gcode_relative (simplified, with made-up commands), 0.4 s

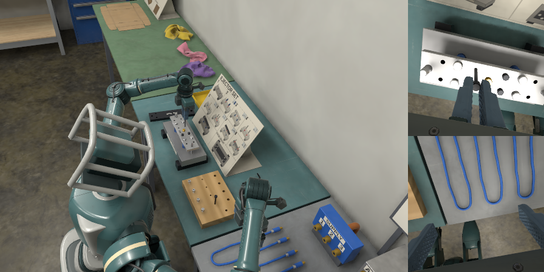R 384 -251 247, 0 0 -100, 0 -100 0, 110. L 434 408 181, 0 0 -100, -2 -100 0, 10. Base. Camera 15 -673 1140, 32 66 -68, 92 -39 5

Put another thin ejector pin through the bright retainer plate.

T2 G91 G1 X0.0 Y-0.1 Z-41.0 A0.0 B0.0 C0.0 S0.0
